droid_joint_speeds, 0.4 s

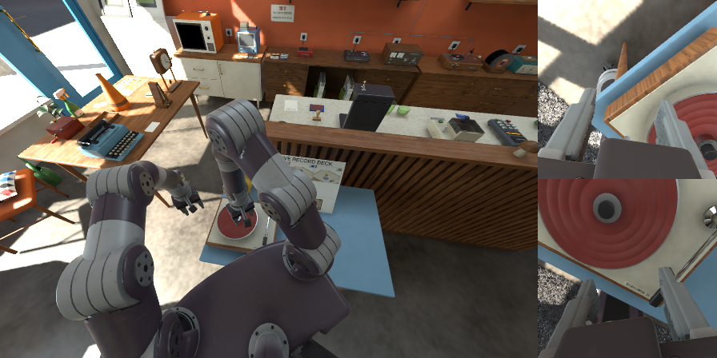R joints -19 35 6 133 0 5 14, 331 -98 220, 1 0 -100, 7 -100 0, 60. L joints -15 42 28 77 0 32 15, 492 76 191, 1 0 -100, 0 -100 0, 59. Torso joints 862. Base. Camera 6 -36 928, 51 -29 -81, -49 -87 0

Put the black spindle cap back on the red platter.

[-0.01, -0.09, 0.01, 0.10, 0.00, -0.02, 0.01, 0.36, 0.00, 0.00, 0.00, 0.00, 0.00, 0.00, 0.00, 0.37, 0.000, 0.000, 0.000, 0.000]
